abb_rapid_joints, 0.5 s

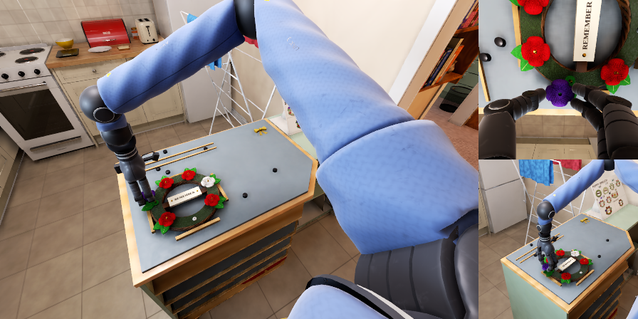R joints 108 15 -118 105 -63 11 1, 711 28 85, 0 0 -100, -100 5 0, 45, tips 0 -34 176, 15 34 178, -15 35 178. Torso joints 661. Base. Camera 131 -43 683, 64 -35 -68, -48 -88 0
MoveAbsJ [108.2,15.1,-117.8,104.9,-63.4,10.9,1.0], vmax, fine, tool0;
g_MoveTo 45.5;
Set_thumb [0.0,-33.6,176.4];
Set_index [15.2,34.2,177.7];
Set_middle [-15.2,34.5,178.0];
Set_torso [661.2];
Set_base [0.0,0.0,0.0];

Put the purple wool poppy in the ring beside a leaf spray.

MoveAbsJ [108.3,16.1,-117.7,106.6,-63.5,10.2,1.6], vmax, fine, tool0;
g_MoveTo 30.5;
Set_thumb [0.0,-23.8,174.0];
Set_index [15.2,26.2,176.2];
Set_middle [-15.2,26.3,176.3];
